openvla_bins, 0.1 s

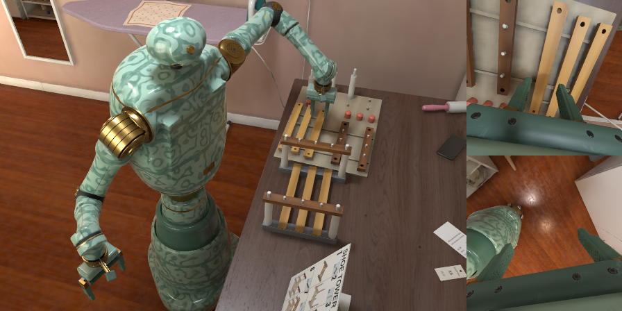R -376 372 1336, 3 72 70, -60 57 -56, 110. L 349 -174 1831, 3 72 69, -94 -21 26, 44. Base. Camera 1305, -3 -72 -70

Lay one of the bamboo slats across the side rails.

128 128 128 128 128 128 255 128 130 134 128 128 128 101 128 128 128
